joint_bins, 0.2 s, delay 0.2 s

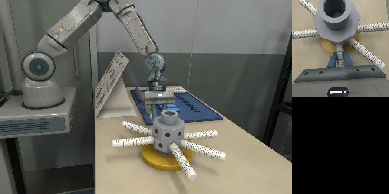R joints -13 41 -43 114 7 25 65, 492 -255 67, -1 -42 -91, -100 1 1, 22. Torso joints 553. Base. Camera 276 -850 391, 24 91 -33, 97 -25 4

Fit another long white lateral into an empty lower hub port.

128 128 128 128 128 128 128 87 128 128 128 128
